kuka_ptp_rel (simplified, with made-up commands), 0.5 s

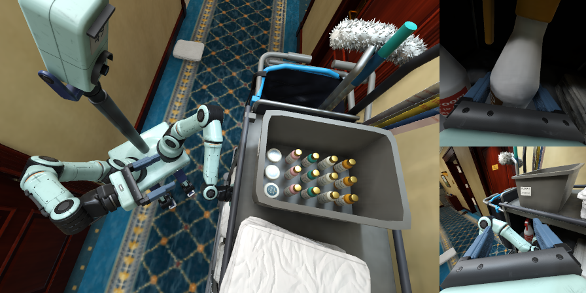R joints -17 -7 17 78 48 69 117, 231 44 1419, 4 98 -18, 100 -4 3, 84. L joints 29 13 49 118 67 -79 120, 441 309 1075, 62 72 -30, 76 -65 1, 81. Torso joints 290. Camera 428 67 1956, -30 26 -92, 57 82 5

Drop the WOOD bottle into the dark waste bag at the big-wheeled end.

L: PTP_REL {A1 -7.28, A2 -21.18, A3 4.13, A4 16.23, A5 20.44, A6 -0.36, A7 3.68}
L: GRIP(75.3)
